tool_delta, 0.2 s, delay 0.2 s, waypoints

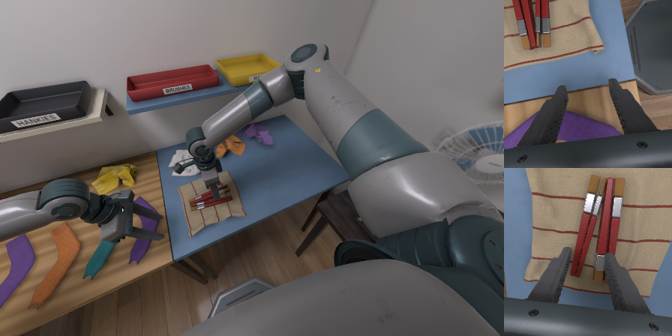R -148 579 372, 1 100 0, -39 0 92, 49. L -314 560 218, 31 94 13, 38 0 -92, 61. Base. Head -23 49. Camera 649, 0 76 65, 100 0 0

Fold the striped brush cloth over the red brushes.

R492487526500500509480 L500500500500500500499
